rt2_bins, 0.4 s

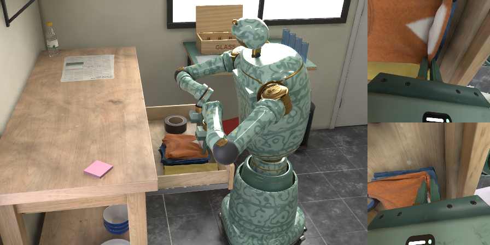R 357 -13 787, 7 10 -99, -100 -6 -7, 8. L 353 114 784, 8 -7 -99, -100 -6 -7, 7. Base. Camera 678 1517 1737, -14 -86 -49, -99 15 1

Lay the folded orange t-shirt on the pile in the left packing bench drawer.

0 128 128 128 128 128 128 201 128 128 128 128 128 128 225 128 128 128
